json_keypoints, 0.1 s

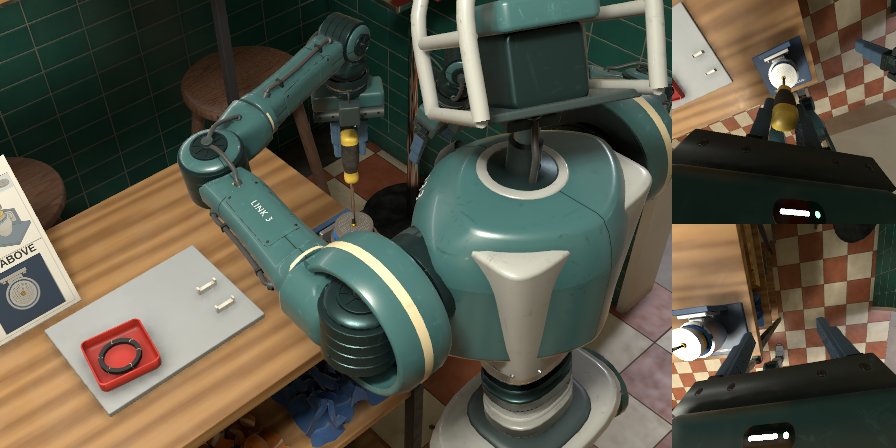R 447 -300 190, 28 3 -96, 8 -100 -1, 86. L 435 -91 306, 1 -2 -100, -59 -81 0, 29. Base. Camera -403 612 1172, 57 -45 -69, -66 -75 -5
{"right": {"points": [414.2, -303.5, 305.1, 442.9, -247.3, 190.1, 451.7, -352.8, 189.5]}, "left": {"points": [433.1, -88.6, 426.4, 420.3, -110.3, 306.5, 449.4, -70.8, 306.3]}, "base": [0.0, 0.0, 0.000]}

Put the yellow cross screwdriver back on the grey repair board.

{"right": {"points": [414.6, -303.7, 304.8, 443.2, -247.5, 189.7, 452.0, -353.0, 189.2]}, "left": {"points": [432.3, -88.7, 428.4, 428.5, -98.9, 308.4, 439.9, -82.1, 308.4]}, "base": [-0.1, 0.1, 0.000]}
